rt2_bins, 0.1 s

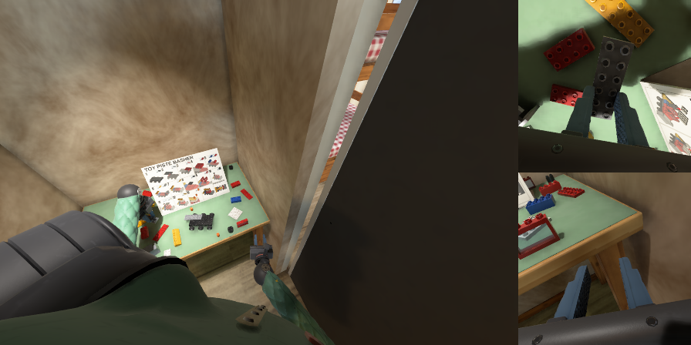R 504 210 -7, 82 47 -33, 48 -88 -5, 35. L 317 769 85, 0 1 -100, 98 19 0, 25. Base. Head 25 45. Camera 128 41 912, 64 30 -71, 42 -91 0

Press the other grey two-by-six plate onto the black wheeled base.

0 128 128 128 128 128 128 175 137 109 129 128 128 135 252 128 128 128 128 128
